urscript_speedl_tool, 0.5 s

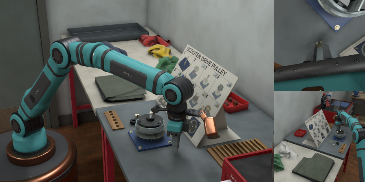R 134 754 1151, 0 100 0, 29 0 96, 17. Base. Camera 786, 0 42 91, 100 1 0

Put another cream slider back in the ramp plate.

speedl(in_tool([0.183, 0.056, -0.168, 0.00, 0.00, -0.82]), a=5)
rq_move(255)
set_base([0.000, 0.000, 0.000])
